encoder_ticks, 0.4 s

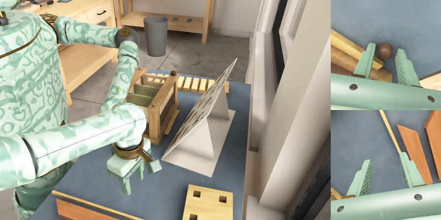R joints 115 52 -113 106 -111 93 51, 481 -271 155, -1 -1 -100, -45 -89 1, 44. L joints 98 -1 -118 96 119 -91 -131, 366 6 20, -7 25 -97, -96 -27 -1, 34. Torso joints 297. Base. Camera 591 -650 682, -5 80 -60, 100 7 0
3352,2641,762,3256,782,3106,2625,44,3160,2036,707,3138,3397,1010,556,34,297,0,0,2048

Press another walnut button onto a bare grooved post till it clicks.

3352,2641,762,3256,782,3106,2625,44,3161,2037,708,3139,3399,1009,557,0,297,0,0,2048
